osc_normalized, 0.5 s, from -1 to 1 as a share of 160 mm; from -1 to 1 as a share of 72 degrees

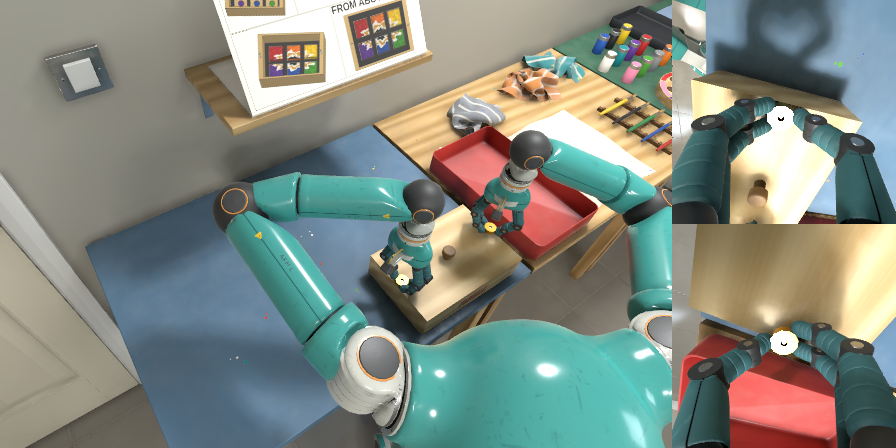R 459 -103 81, 2 0 -100, 54 84 1, 18, tips 0 -19 145, 12 15 147, -12 16 146. L 333 124 85, -1 0 -100, 75 66 0, 17, tips 0 16 146, 12 -16 146, -12 -19 146. Base. Camera -139 320 862, 62 -8 -78, -8 -100 3

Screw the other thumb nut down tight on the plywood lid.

[0.000, 0.000, 0.000, 0.003, -0.003, -0.595, 0.95, 0.000, 0.000, 0.000, 0.000, 0.000, 0.000, 0.000, 0.000, 0.000, 0.000, 0.000, 0.000, 0.000, 0.000, 0.000, 0.97, 0.000, 0.000, 0.000, 0.000, 0.000, 0.000, 0.000, 0.000, 0.000, 0.000, 0.000, 0.000]
